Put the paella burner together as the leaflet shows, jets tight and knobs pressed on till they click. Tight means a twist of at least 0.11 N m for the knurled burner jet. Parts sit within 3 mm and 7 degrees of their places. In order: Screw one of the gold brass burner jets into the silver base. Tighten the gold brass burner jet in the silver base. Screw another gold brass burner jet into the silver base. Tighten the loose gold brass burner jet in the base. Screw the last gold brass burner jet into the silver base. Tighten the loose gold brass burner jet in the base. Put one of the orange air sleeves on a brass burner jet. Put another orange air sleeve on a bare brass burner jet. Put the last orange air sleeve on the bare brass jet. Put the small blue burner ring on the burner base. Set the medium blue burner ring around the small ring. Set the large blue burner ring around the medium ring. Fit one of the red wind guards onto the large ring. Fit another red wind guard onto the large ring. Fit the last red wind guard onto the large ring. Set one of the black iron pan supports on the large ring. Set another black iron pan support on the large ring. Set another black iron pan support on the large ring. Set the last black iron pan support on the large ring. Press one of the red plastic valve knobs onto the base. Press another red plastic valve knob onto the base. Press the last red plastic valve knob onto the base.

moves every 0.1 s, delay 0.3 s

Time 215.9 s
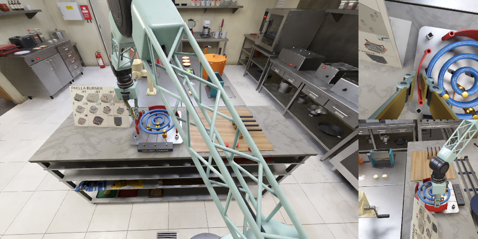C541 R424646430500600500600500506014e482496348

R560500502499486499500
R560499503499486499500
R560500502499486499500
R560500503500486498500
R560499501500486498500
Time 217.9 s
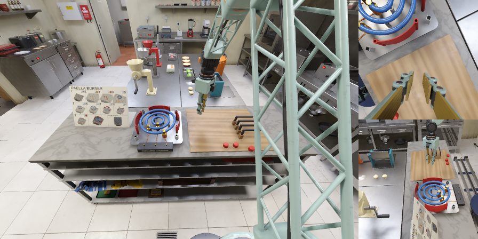C541 R543640436498600501549500587028e550475349

R559499503500486499500
R560499503500486499500
R559500502501486498500
R559501502501486498500
R559501502500487498500
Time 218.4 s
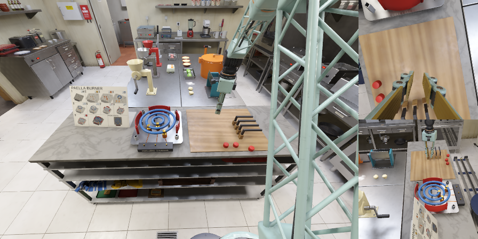C541 R573640437497600500525501597028e567476350

R555505503500487498500
R547511502500488498500
R530515501
R514517501501498498500
R502512501
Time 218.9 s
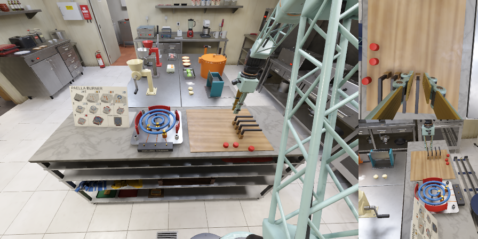C541 R603641439497600500500500600028e583481352

hold
R499501500500500499500
R499500500
hold
hold
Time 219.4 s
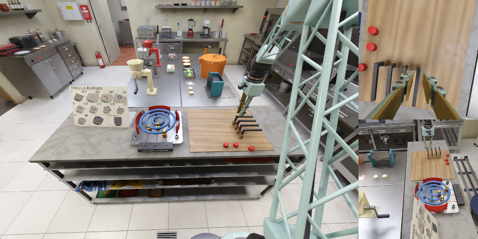C541 R608647439498600500497499600028e585483354

R499508500
R499516499
R499521499
R500518500500500501500
R500510500
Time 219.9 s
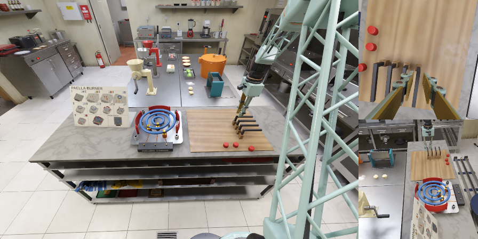C541 R608650439498600500496500600028e585485355

hold
hold
R500500500500500500472
hold
hold
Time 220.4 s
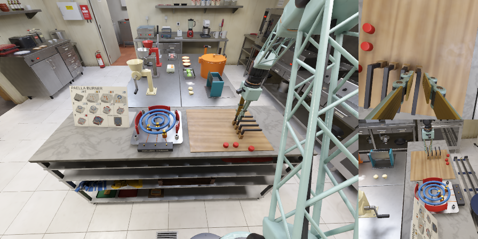C541 R608654439498600500496500600028e586487358

hold
hold
hold
hold
hold
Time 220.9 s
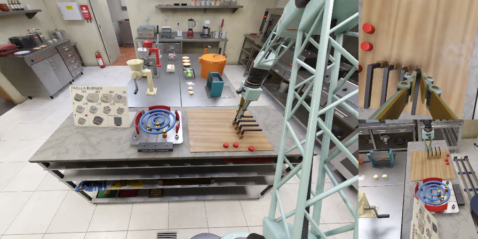C541 R608655439497600500496500600011e586487358

R500487500
R499473500
R496455500
R488450502500501499500
R470460504499503500500
R454476507499506500500
R444490509499507500500
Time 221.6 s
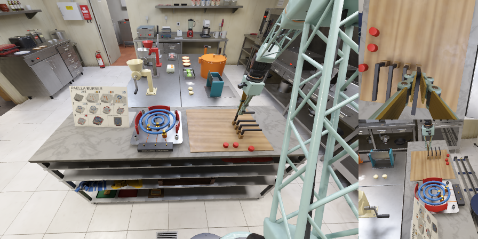C541 R606640439498600501497499600011e583480351

R441493508499507500500
R441493508500507500500
R441493508501508501500
R442493508501507501500
R442493508500507502500
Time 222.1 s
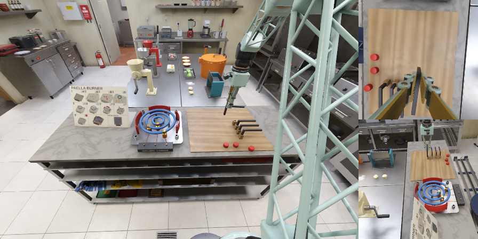C541 R579632442500600500509500600011e567476349

R442494509500507502500
R441494509500507501500
R441494508500507501500
R442493508500507501500
R442493508500507501500
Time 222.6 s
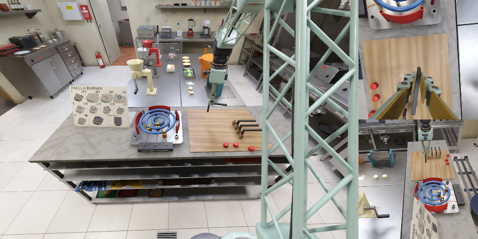C541 R549629446500600500522500598011e551476350

R442494508500507501500
R442495508501507501500
R441495508501507502500
R441493508501507502500
R441493509500507501500
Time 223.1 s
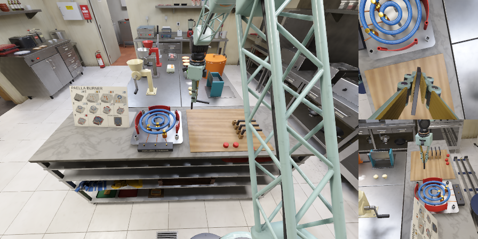C541 R519626450501600500534500594011e535478352

R442494508500507501500
R442495508500507501500
R442494508501507501500
R442494508501507501500
R442494508501507501500
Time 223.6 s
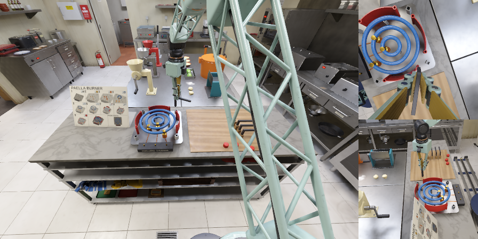C541 R489623454500600500546500589011e520484354

R442493508501507501500
R442494508501507501500
R442495508501507501500
R442495508501507501500
R442495509501507502500
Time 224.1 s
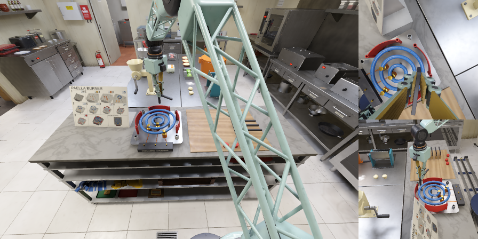C541 R459620458501600500558499582011e503493357

R447501508500507501500
R456510506500506501500
R472523504
R488532502501501502500
R498538501
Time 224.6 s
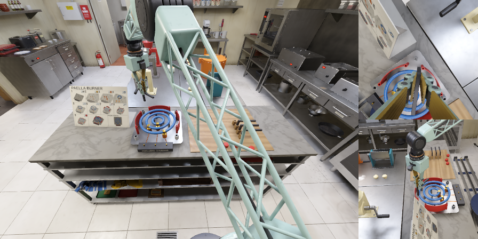C541 R432619461502600499567499574011e487508362

R501538501
R502531500
R502521500
R501510499
hold
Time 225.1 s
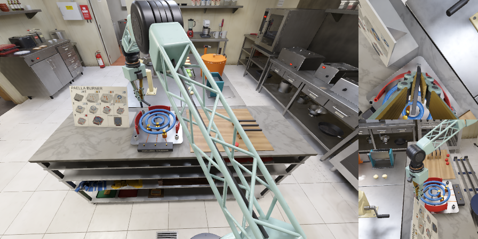C541 R428637462500600500568500573011e484514365

hold
hold
hold
hold
R500501500
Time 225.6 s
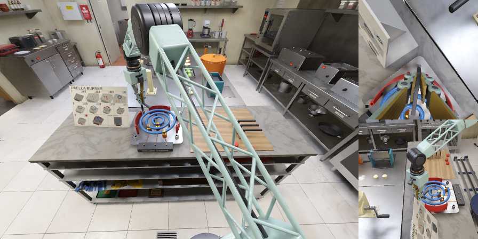C541 R429640462500600500568500573011e484515365

R500503500
R500504500
R501505500
R501505500
R500506500
R500505500
R500506500
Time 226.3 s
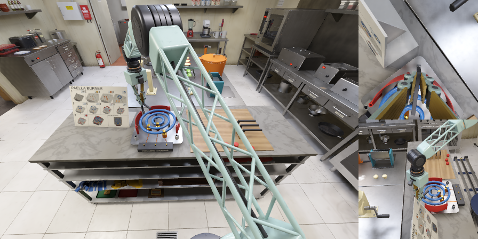C541 R429642462500600500568500573011e484516366

R500506500
R500506500
R500505500
R500505500
R500505500
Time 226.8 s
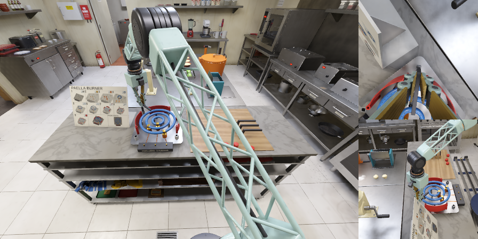C541 R429645462500600500568500573011e484517367

R500505500
R500505500
R500505500
R500505500
R500505500
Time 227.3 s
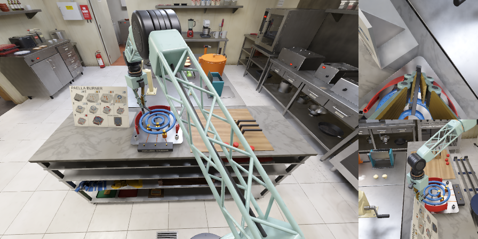C541 R429648462500600500568500573011e483518367

R500504500
R500503500
R501502500
R501503500
R501504500
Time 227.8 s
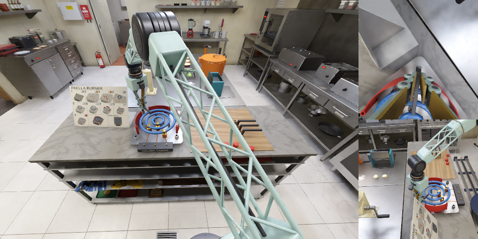C541 R429651462500600500568500573011e483519368

R500505500
R500500500
hold
hold
hold
hold
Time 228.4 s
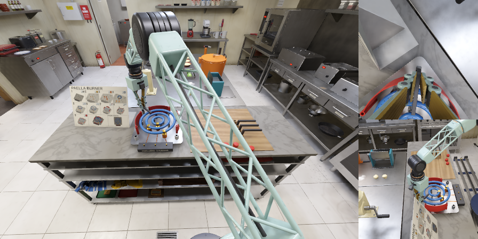C541 R429651462500600500568500573011e483519368

hold
R500500500500500499513
hold
hold
hold
R500493500
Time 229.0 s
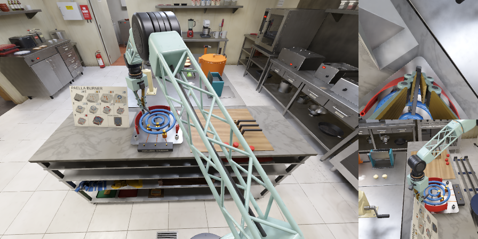C541 R429651462500600500568500573015e483519368

R500481500
R505469499500502500504
R513464497500505500500
R527472495500509500500
R540485492499515501500
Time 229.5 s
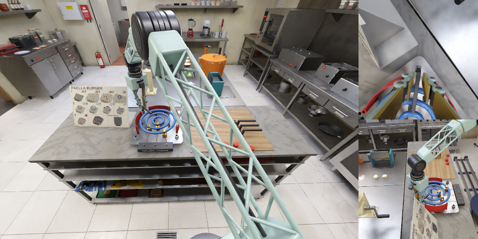C541 R429646462500600500568499573024e484516366

R550497490499519501500
R554501490499520500500
R554500489499520499500
R555500489499520499500
R554500489499520499500
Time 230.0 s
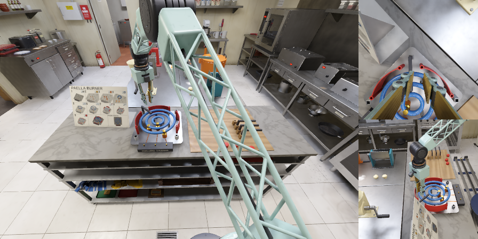C541 R447637459499600501583500555028e497501361

R554500489499521499500
R554501489498520499500
R554501489498520499500
R555501490499520499500
R554501490499520499500
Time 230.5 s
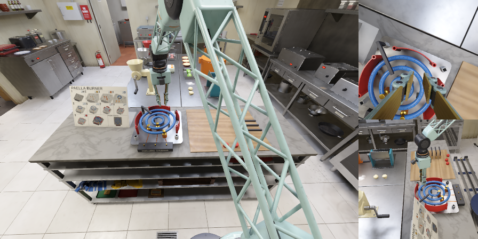C541 R474637453499600501598501522028e512490358

R554501489499520499500
R554500489499520499500
R554500489499520499500
R554500490499520499500
R554502490499520499500
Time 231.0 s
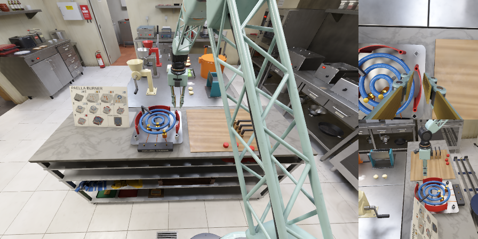C541 R502638448498600501599502486028e528482355

R554501489499520499500
R554501489499520499500
R554500489499520498500
R554501489499520498500
R554501489499520499500
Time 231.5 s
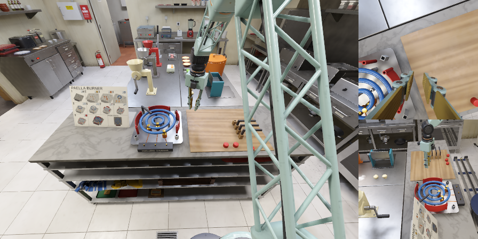C541 R530639442498600501587503452028e543477352

R555501489499520499500
R554501490499520499500
R554501490499521499500
R554501489499520499500
R554502489499520498500
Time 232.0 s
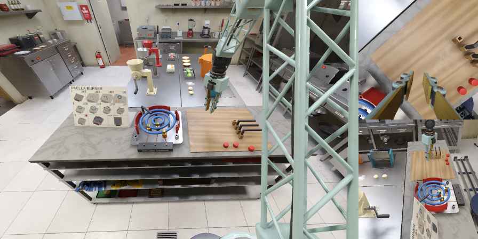C541 R558639437497600501564502424028e559475349

R554501489499520498500
R554501489499520499500
R554501489499520499500
R552504490499519499500
R546509491499518498500
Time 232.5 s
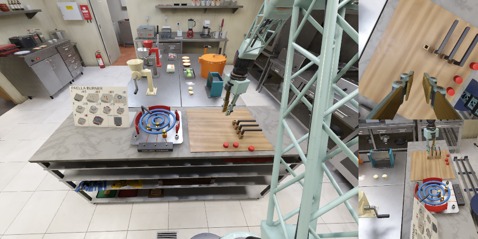C541 R586639432497600501533502406028e574474346

R534515493499513498500
R518518496
R506515499500502498500
hold
hold
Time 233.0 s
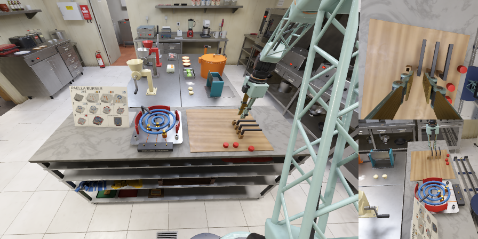C541 R608644427497600500504500400028e586477347

hold
hold
R500509500500499500500
R500517500
R500521500
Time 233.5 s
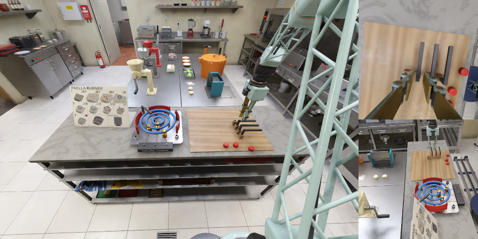C541 R609647427498600500503500400028e585478348

R500516500
R500509500
hold
R500500500
R500499500501500500472
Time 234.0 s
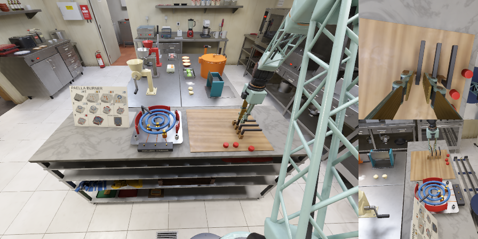C541 R609654427498600500504500400028e587482352

hold
hold
hold
hold
hold
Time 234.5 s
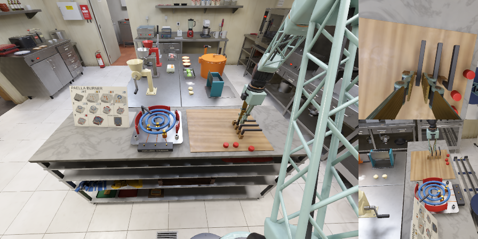C541 R609654428498600501504501400011e587482352

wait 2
R499488500
R499474499
R497456499
R492449499499499500500
R474457496499496501500
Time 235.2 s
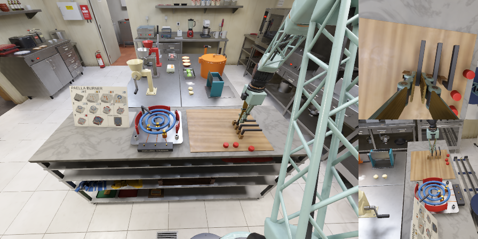C541 R609652427498600501504501400011e586479349

R457473494499494500500
R445488493499493500500
R442492492499493500500
R443494491499493501500
R442495491499493501500
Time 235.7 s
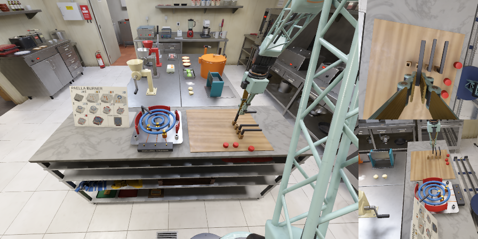C541 R596633425499600501510501400011e574469339

R442495492499492501500
R441494491499492502500
R442494491500493502500
R442494491500493502500
R442494491500493502500
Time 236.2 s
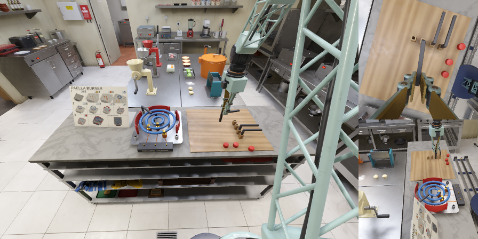C541 R567630421501600500523500403011e558464334

R442494492499492502500
R441495492499492501500
R441495492499493501500
R442495491500493501500
R442494491500493502500
